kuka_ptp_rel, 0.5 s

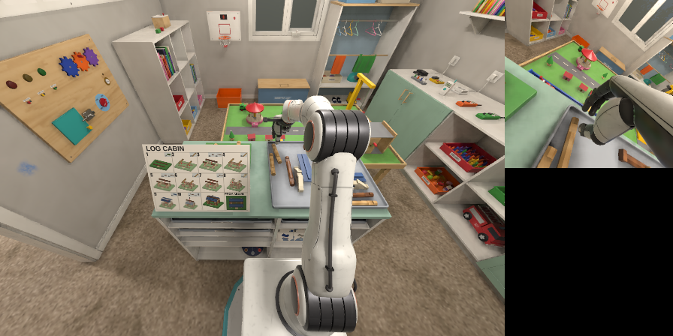R joints 1 34 84 -1 28 -14, 811 15 74, 2 2 -100, 100 2 2, 29, tips 21 41 177, 34 92 178, 9 92 178, -14 57 94, -31 56 85. Torso joints 427. Base. Head 0 48. Camera 21 156 692, 67 0 -74, 0 -100 0

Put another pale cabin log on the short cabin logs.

PTP_REL {A1 -4.78, A2 -1.28, A3 2.17, A4 -34.71, A5 5.77, A6 47.88}
GRIP(29.0)
